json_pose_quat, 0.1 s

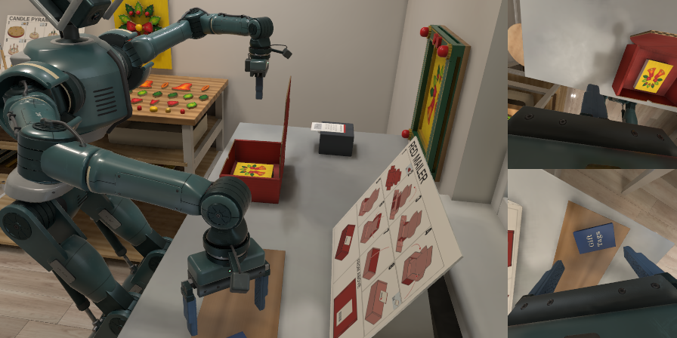R 540 -517 870, 0 -1 -100, -78 -62 1, 110. L 453 326 972, 0 -1 -100, 4 -100 1, 0. Base. Camera 667 -1046 1408, -14 88 -45, 99 17 2
{"right": {"position": [0.540, -0.517, 0.870], "rotation": [0.005, 0.900, -0.435, 0.002], "gripper": 0.110}, "left": {"position": [0.453, 0.326, 0.972], "rotation": [0.003, 1.000, 0.021, 0.002], "gripper": 0.000}, "base": [0.000, 0.000, 0.000]}

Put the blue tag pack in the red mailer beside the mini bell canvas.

{"right": {"position": [0.543, -0.536, 0.853], "rotation": [0.008, 0.900, -0.436, 0.004]}}
